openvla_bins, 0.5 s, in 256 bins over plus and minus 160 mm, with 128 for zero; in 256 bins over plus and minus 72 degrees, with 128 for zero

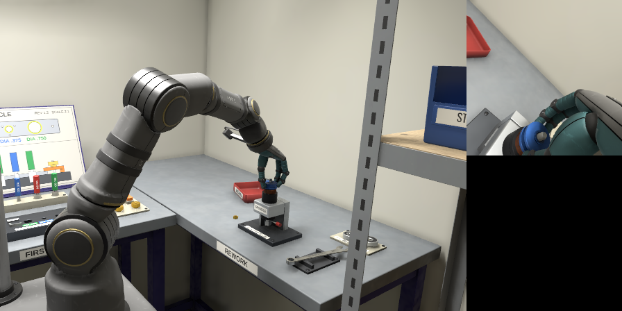R 97 71 1092, -4 97 24, 84 -9 53, 29, tips 12 16 105, 20 58 105, 6 57 105. Base. Camera 466, 4 -97 -24

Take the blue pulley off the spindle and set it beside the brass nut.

128 111 124 128 128 128 42 129 131 127 128 127 127 127 126 127 128 128 128
